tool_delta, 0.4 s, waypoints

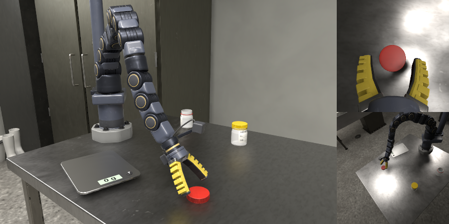R 54 310 547, 51 78 -37, -59 0 -81, 62. Camera 346, 0 24 97, 100 2 0

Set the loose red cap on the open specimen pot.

R499500525499500500498
